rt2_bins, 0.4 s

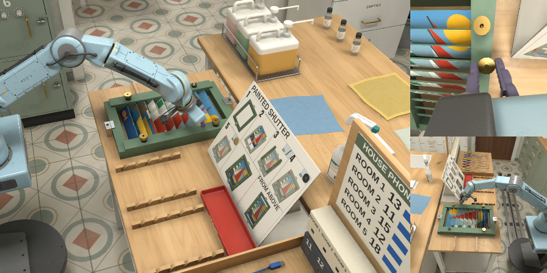R 764 -153 927, 45 9 -89, 20 -98 0, 27. Base. Camera 329 -1312 1968, 28 69 -67, 93 -36 2

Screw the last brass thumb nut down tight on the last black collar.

0 146 197 128 128 128 142 255 128 128 128
